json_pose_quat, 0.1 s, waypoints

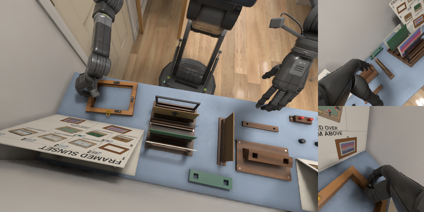R 558 -414 784, 0 0 -100, 43 -90 0, 13, tips 19 34 124, 24 63 125, 8 60 125, -10 42 56, -22 42 51. L 399 246 992, 0 0 -100, -100 0 0, 96, tips 15 12 123, 21 -106 124, 4 -106 125, -13 -107 122, -28 -104 102. Base. Camera 735 -5 1446, -33 -12 -94, -35 94 1
{"right": {"position": [0.558, -0.414, 0.784], "rotation": [0.000, -0.975, -0.223, 0.002], "gripper": 0.013, "thumb": [0.019, 0.034, 0.124], "index": [0.024, 0.063, 0.125], "middle": [0.008, 0.060, 0.125], "ring": [-0.010, 0.042, 0.056], "little": [-0.022, 0.042, 0.051]}, "left": {"position": [0.399, 0.246, 0.992], "rotation": [0.001, 0.707, -0.707, 0.000], "gripper": 0.096, "thumb": [0.015, 0.012, 0.123], "index": [0.021, -0.106, 0.124], "middle": [0.004, -0.106, 0.125], "ring": [-0.013, -0.107, 0.122], "little": [-0.028, -0.104, 0.102]}, "base": [0.000, 0.000, 0.000]}

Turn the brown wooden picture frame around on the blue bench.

{"right": {"position": [0.562, -0.406, 0.785], "rotation": [0.003, -0.953, -0.303, -0.001], "gripper": 0.000, "thumb": [0.018, 0.063, 0.111], "index": [0.022, 0.049, 0.120], "middle": [0.006, 0.044, 0.117], "ring": [-0.010, 0.043, 0.056], "little": [-0.022, 0.042, 0.050]}}
